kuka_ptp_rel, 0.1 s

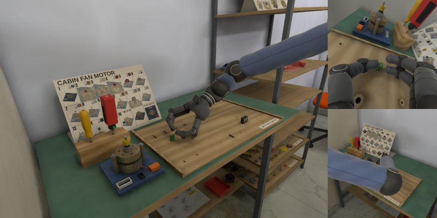R joints 54 51 -84 90 -28 25 110, 761 -135 54, 12 86 -49, 95 6 32, 14, tips 0 -19 158, 15 17 160, -15 17 160. Torso joints 902. Base. Camera 193 267 445, 78 -50 -39, -56 -82 -7

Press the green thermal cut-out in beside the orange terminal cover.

PTP_REL {A1 2.55, A2 -0.40, A3 -0.98, A4 1.90, A5 -3.74, A6 -4.98, A7 2.82}
GRIP(14.0)
SET_index({index_x 0.0, index_y 1.1, index_z 0.5})
SET_torso({t1 -0.9})
